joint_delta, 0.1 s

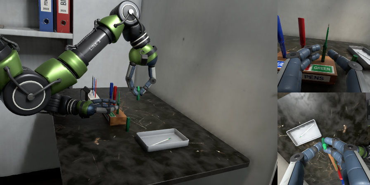R joints -23 25 105 -21 -97 -154, 587 -47 957, -3 0 -100, -98 20 3, 0, tips 0 -9 146, 12 10 147, -12 5 145. L joints -9 -19 96 116 -27 -28, 552 142 832, 99 12 -1, 12 -99 1, 18, tips 0 18 146, 12 -17 147, -12 -17 146. Torso joints 570. Base. Camera 347 -709 1161, 33 90 -29, 95 -31 9

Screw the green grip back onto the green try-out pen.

R425541432471493570500t500503498i500495498m500500500 L531526453480442503501t500500500i500501500m500500500 B500500500
